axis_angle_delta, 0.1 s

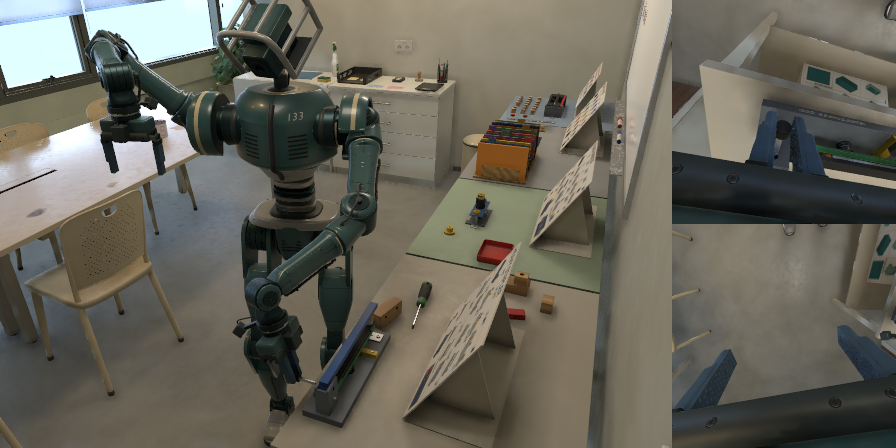R 390 -253 483, 0 0 -100, 0 100 0, 110. L 585 146 86, 6 26 -96, -97 23 0, 16. Base. Camera 1439 435 925, -87 -18 -46, -19 98 -3

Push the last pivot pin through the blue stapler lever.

right position: 0.0 0.0 0.0
left position: 0.0 0.5 -0.2; rotation: -0.96 0.26 -0.01 0.7; gripper: 1.0
base: 0.0 0.0 0.0
